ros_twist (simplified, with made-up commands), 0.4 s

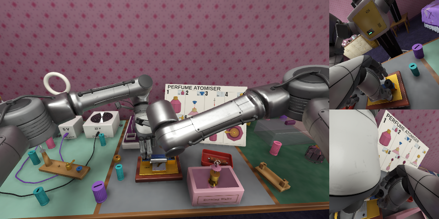R 599 -59 898, 0 0 -100, 84 -55 0, 36, tips 14 24 134, 26 76 135, 7 76 135, -11 43 71. L 599 55 898, 0 -1 -100, 96 30 0, 35, tips 14 -25 134, 25 -77 136, 7 -76 135, -11 -44 71. Base. Camera 149 -4 1299, 89 -4 -45, -5 -100 0

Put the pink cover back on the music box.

right_twist: {linear: {x: -0.059, y: -0.066, z: 0.080}, angular: {x: 0.00, y: 0.00, z: 1.06}}
right_gripper: {position: 0.036}
right_thumb: {thumb_x: 0.000, thumb_y: 0.000, thumb_z: 0.000}
right_index: {index_x: 0.000, index_y: 0.000, index_z: 0.000}
right_middle: {middle_x: 0.000, middle_y: 0.000, middle_z: 0.000}
right_ring: {ring_x: 0.000, ring_y: 0.000, ring_z: 0.000}
left_twist: {linear: {x: -0.005, y: 0.108, z: 0.054}, angular: {x: 0.02, y: 0.00, z: 1.08}}
left_gripper: {position: 0.035}
left_thumb: {thumb_x: 0.000, thumb_y: 0.000, thumb_z: 0.000}
left_index: {index_x: 0.000, index_y: 0.000, index_z: 0.000}
left_middle: {middle_x: 0.000, middle_y: 0.000, middle_z: 0.000}
left_ring: {ring_x: 0.000, ring_y: 0.000, ring_z: 0.000}
cmd_vel: {linear: {x: 0.000, y: 0.000}, angular: {z: 0.000}}
